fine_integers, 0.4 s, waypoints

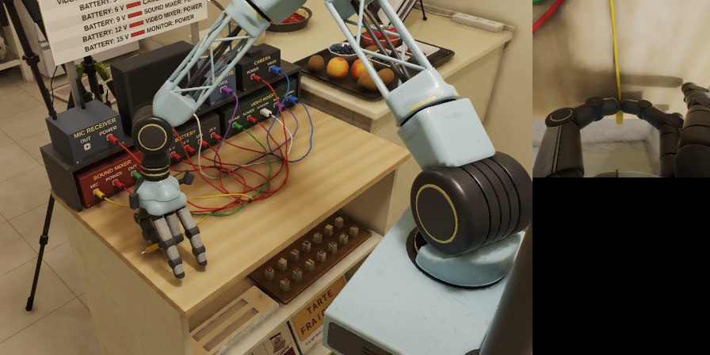R 644 131 22, -7 16 -98, -99 12 9, 0, tips 0 -15 157, 30 105 171, 0 8 159, -30 104 173. Camera -56 687 832, 48 -66 -59, -81 -59 0
64357,13103,2169,-20352,23101,2645,5,0,-1485,15687,3034,10503,17078,0,849,15909,-3034,10393,17269

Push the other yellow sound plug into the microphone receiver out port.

64115,11594,5781,-20353,23113,2673,0,0,-1040,15552,3034,9497,17575,0,297,15621,-3034,9898,17445
